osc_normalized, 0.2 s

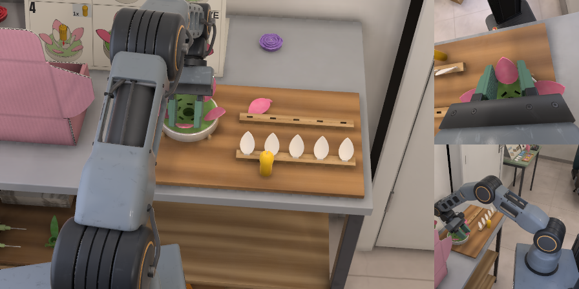R 460 -154 64, -72 18 -67, 25 97 -1, 36. Camera -421 -69 1069, 63 -10 -77, -17 -99 0

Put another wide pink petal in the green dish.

[-0.001, -0.001, -0.003, 0.002, -0.007, 0.000, 0.03]
